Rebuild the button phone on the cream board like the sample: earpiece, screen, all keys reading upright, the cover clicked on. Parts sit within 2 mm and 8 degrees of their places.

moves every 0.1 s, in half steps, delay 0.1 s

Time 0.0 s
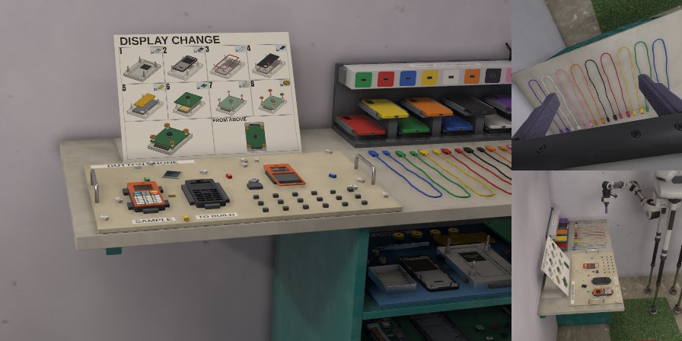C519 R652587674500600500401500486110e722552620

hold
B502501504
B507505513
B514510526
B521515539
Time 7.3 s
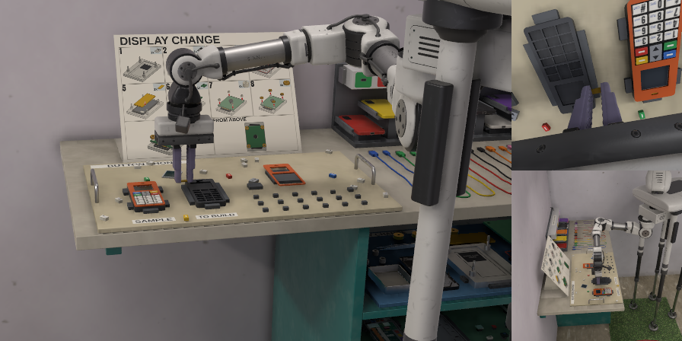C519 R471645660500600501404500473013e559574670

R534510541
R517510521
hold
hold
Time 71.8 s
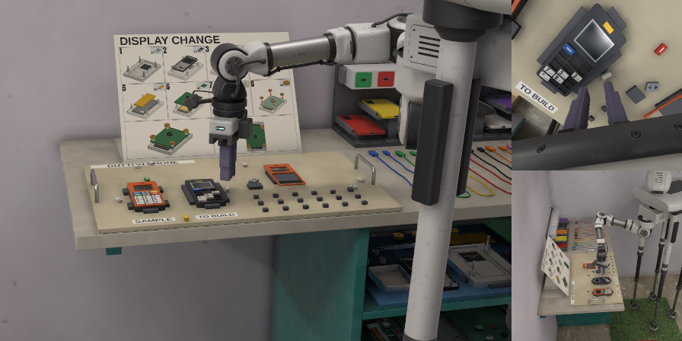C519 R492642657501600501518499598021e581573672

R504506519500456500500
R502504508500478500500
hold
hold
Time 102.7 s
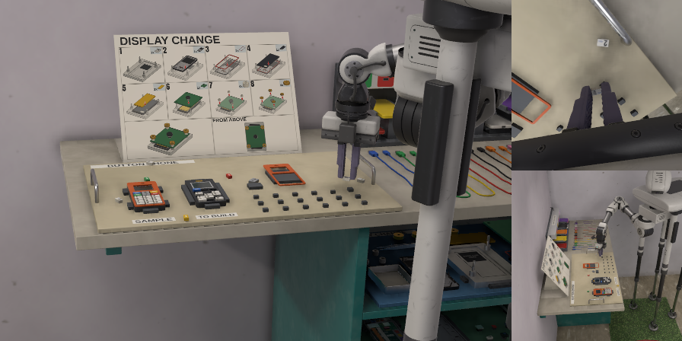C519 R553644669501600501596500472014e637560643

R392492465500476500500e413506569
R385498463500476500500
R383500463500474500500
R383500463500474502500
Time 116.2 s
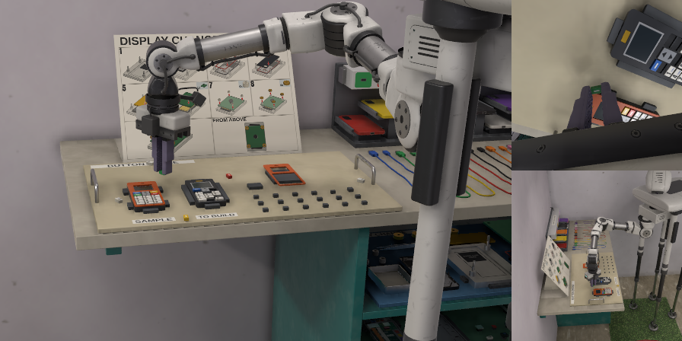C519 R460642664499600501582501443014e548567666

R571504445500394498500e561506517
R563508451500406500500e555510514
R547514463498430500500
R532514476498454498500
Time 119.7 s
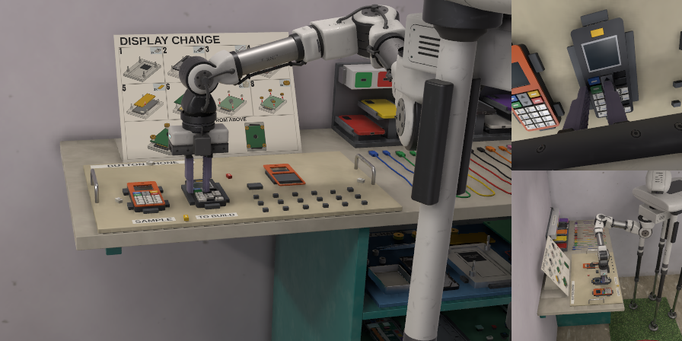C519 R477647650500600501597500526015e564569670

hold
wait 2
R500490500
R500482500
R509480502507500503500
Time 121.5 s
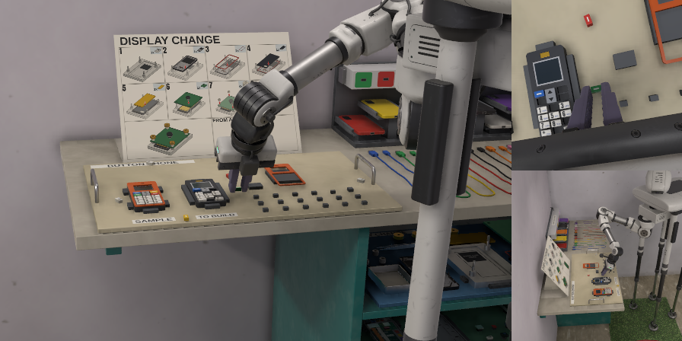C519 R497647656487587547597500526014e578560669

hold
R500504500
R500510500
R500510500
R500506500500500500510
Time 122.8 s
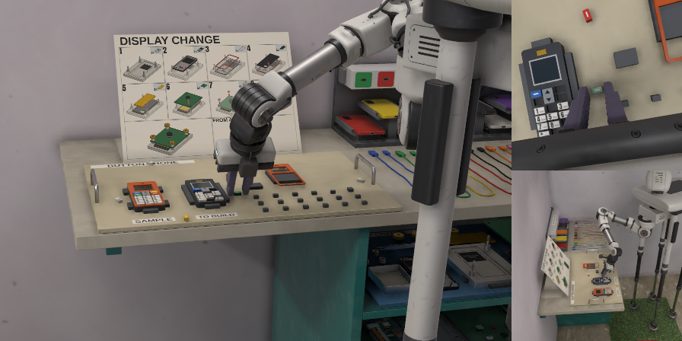C519 R497649656489590543597499526021e578561669

R500494500463502492500
R498494500463500490500
R498496500465500492500
R500500500468500493500
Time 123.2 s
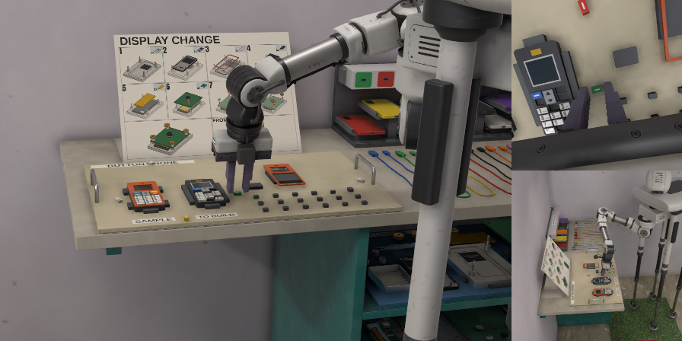C519 R497648656495598520597500526021e583564670

R500500500476500493500
R500500500485500495500
R500500500493500497500
hold
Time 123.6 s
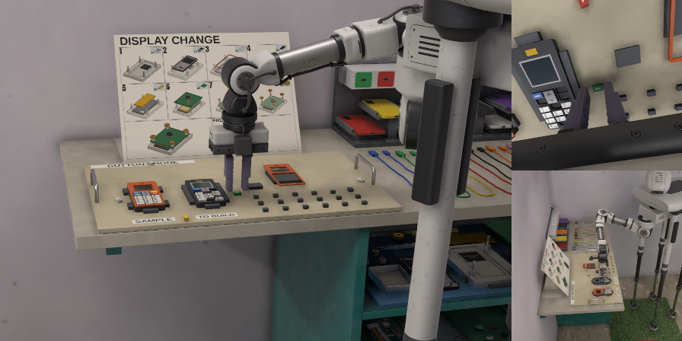C519 R497648656500600502597500526021e584568671

hold
R500504500500492500500
R502508500500486500500
R502510502500488500500
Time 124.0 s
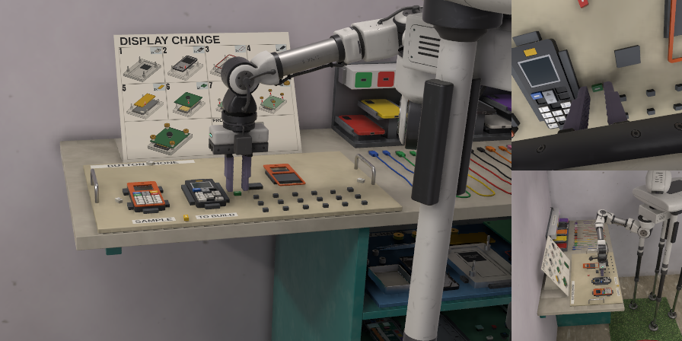C519 R497648656500600501596500528021e584569671

hold
R500502500
hold
R500500500500500500489
hold
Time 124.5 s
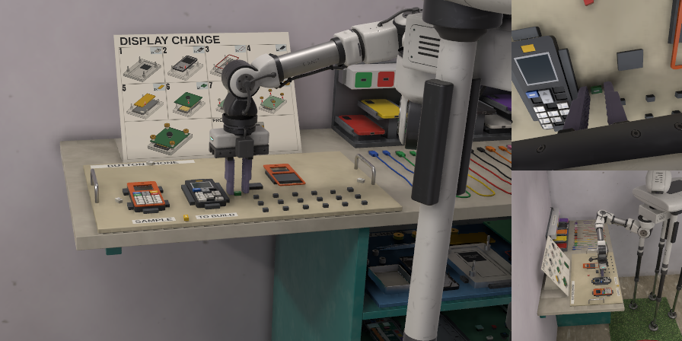C519 R497650656500600501594500533021e584570671

hold
hold
hold
hold
R500500500500500500495
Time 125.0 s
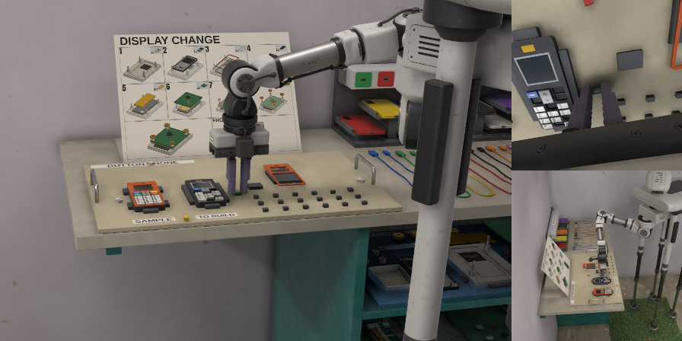C519 R497650656500600501594500533014e584570671

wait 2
R500490500
R496478499
R478472495500502500500
R458474489500504500500
R430482483500506500500
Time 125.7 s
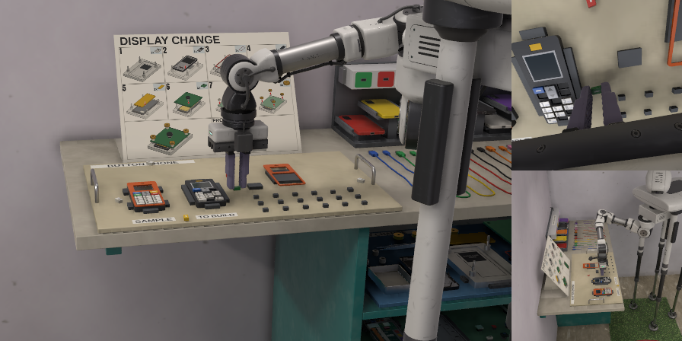C519 R496646656500600501595500532014e583568671

R415494477500508500500
R425504478500508500500
R450510487
R476508495
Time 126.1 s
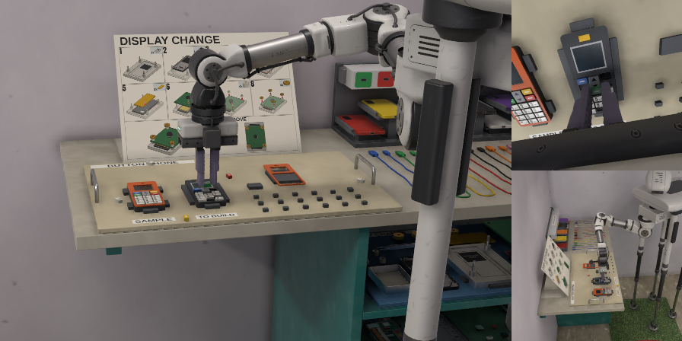C519 R480644652500600501596499527014e567568670

R491504498
hold
hold
R502504500500502500500
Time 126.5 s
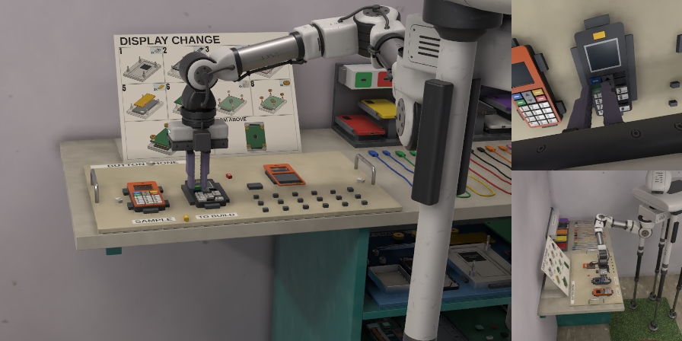C519 R477645651500600501596500527014e564569670

R502510500
R500510500
R500508500
hold
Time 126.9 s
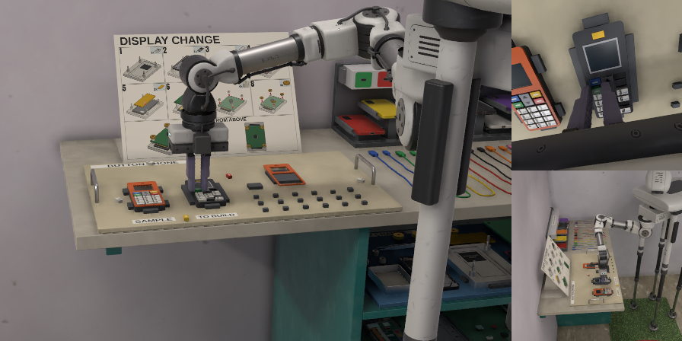C519 R477647651500600501597500526014e564570670

R500502500
hold
hold
R500500500500500500510
R500500500500500500507
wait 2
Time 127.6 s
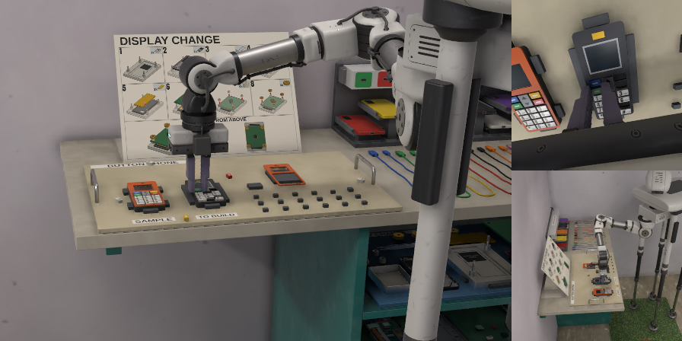C519 R477647651500600501597500526014e564570670

hold
hold
hold
hold
R500490500
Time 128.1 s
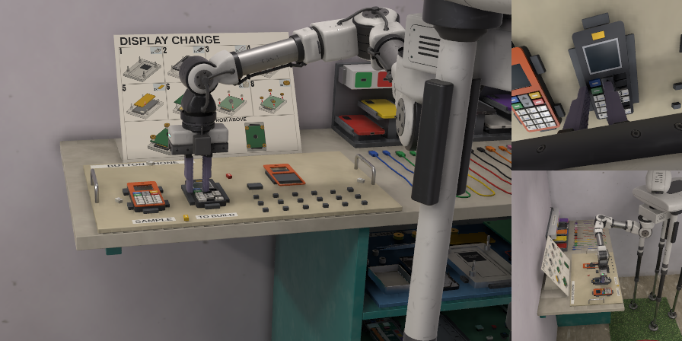C519 R477647651500600501597500526021e564570670

R498478502500502500500
R491474516500508500500
R479478536500516500500
R461484562500526500500
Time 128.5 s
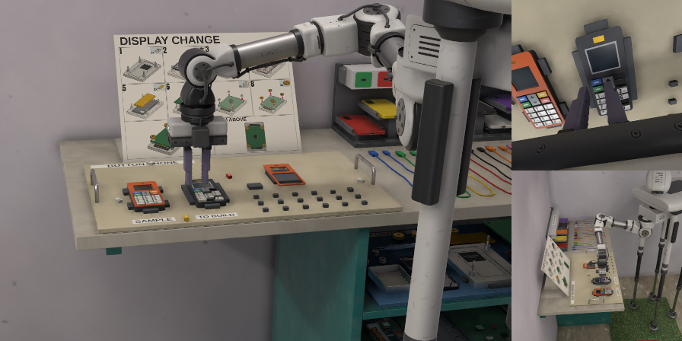C519 R476643653500600501598500522021e564568670

R447488584500534500500
R440494596500540500500
R437498601500544500500
R437502603500546500500
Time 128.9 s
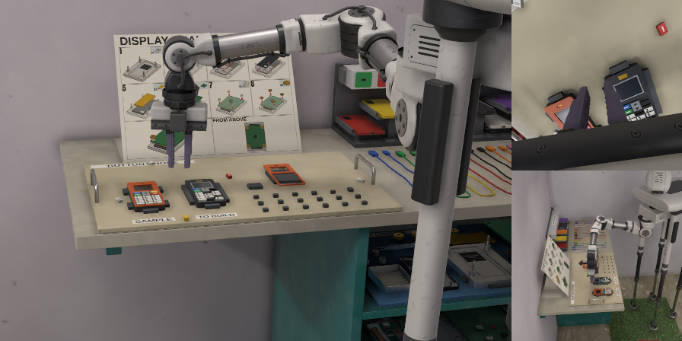C519 R465640671500600501600500497021e557569669

R438502605502544500500
R442504597502540500500
R447506584502536500500
R461508562502528502500
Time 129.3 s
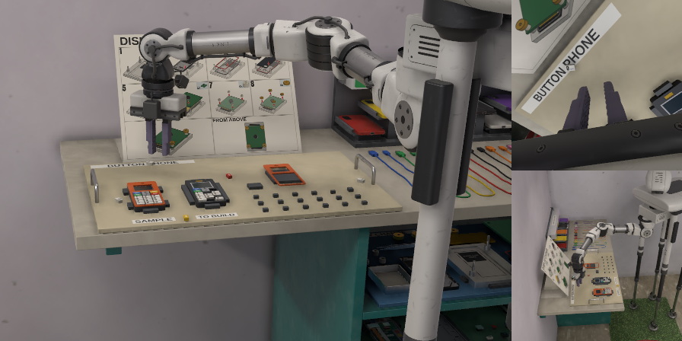C519 R453641691501600500594499467021e541574665

R474508541502518502500
R488506521
hold
hold
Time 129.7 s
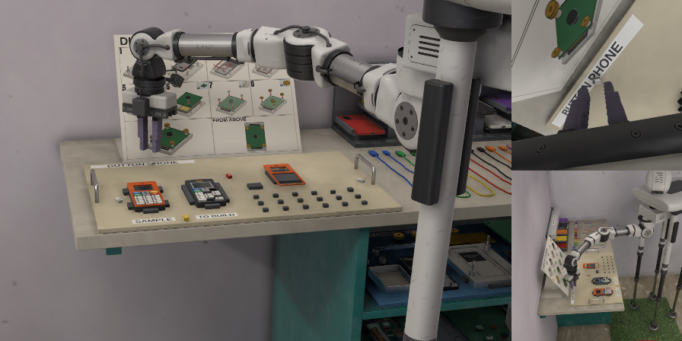C519 R448642698500600501590500457021e530579660

hold
R498512500
R498524500500502500500
R500530500
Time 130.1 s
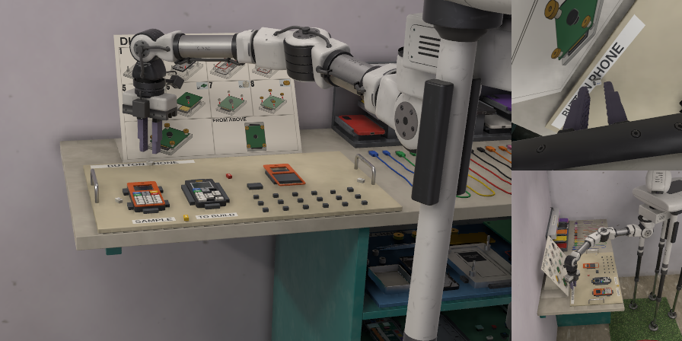C519 R448643699500600501590500457021e530579660

R500526502
R500520500
R500512500
R500506500
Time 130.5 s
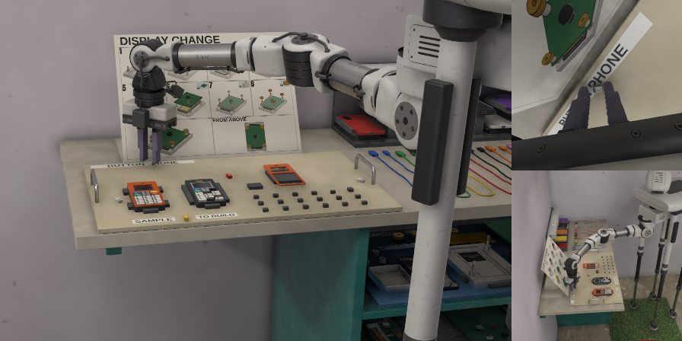C519 R448648699500600501590500456021e530582660

hold
R500500500500500500488
hold
hold
hold
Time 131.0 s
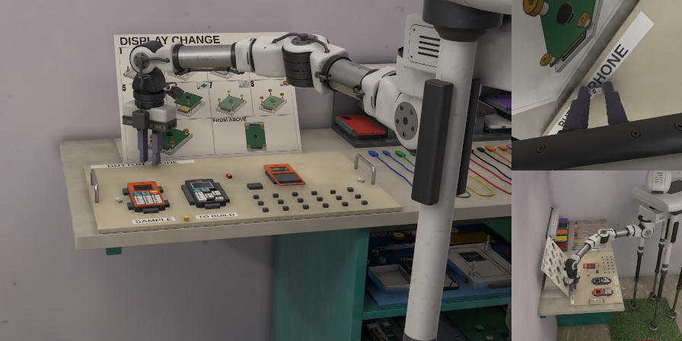C519 R448649699500600501590500456021e530582660

hold
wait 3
R500490500
R502478498500498500500
R509472484500494500500
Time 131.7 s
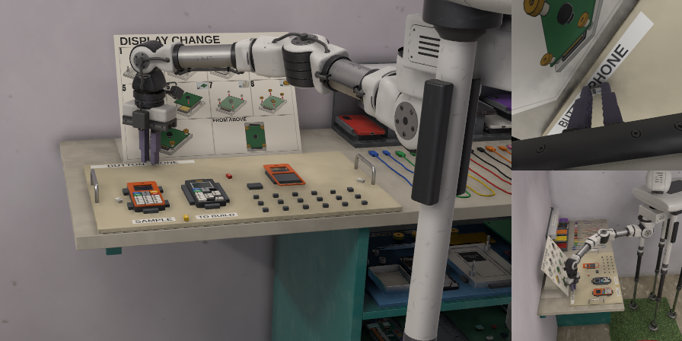C519 R448648699500600501590500456014e530582660

R521474464500488500500
R538478440500478500500
R553484418500470500500
R562492404498466498500
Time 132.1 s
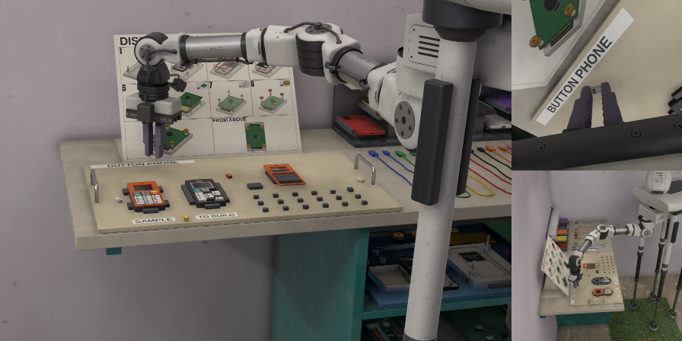C519 R452643692500600502593501464014e539576664

R565496399498464498500
R565500397498464498500
R564500395498464500500e562486512
R564500395498462498500
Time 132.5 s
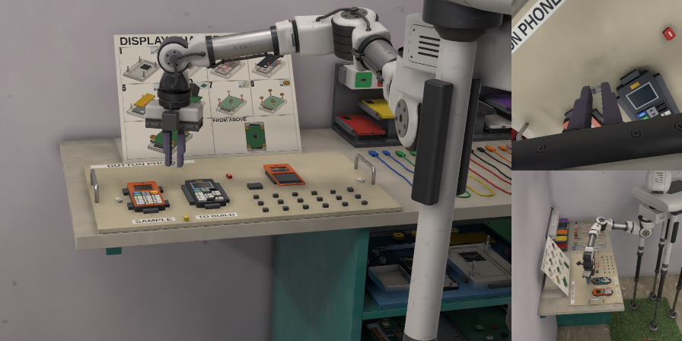C519 R465642672500600502599500489014e555569668

R565502399500462498500
R561506406500466498500
R553508416498470500500
R537512438498478500500
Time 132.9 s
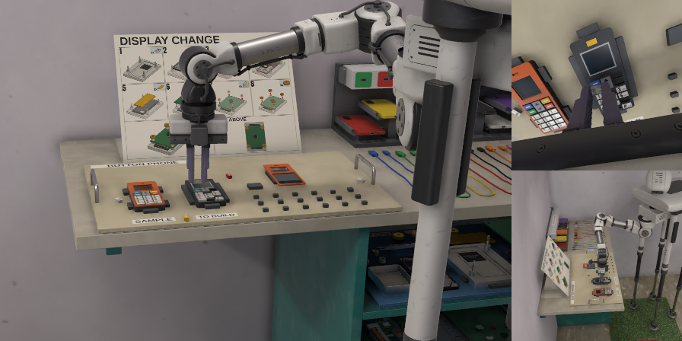C519 R478643651500600502599500515014e565566670

R524512460498486498500
R512508479
R505504493500498500500
hold
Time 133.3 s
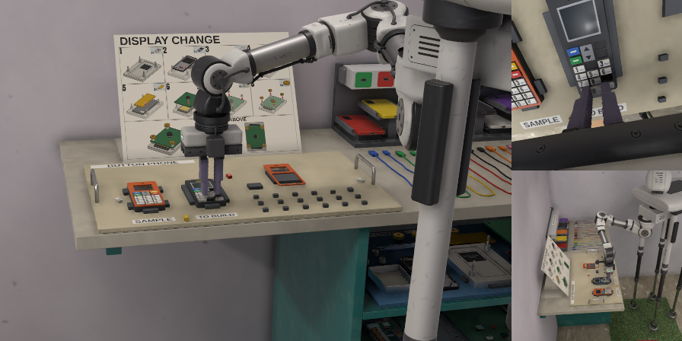C519 R484645641500600501597499526014e568566670

hold
R498504500
R498510500
R500512500
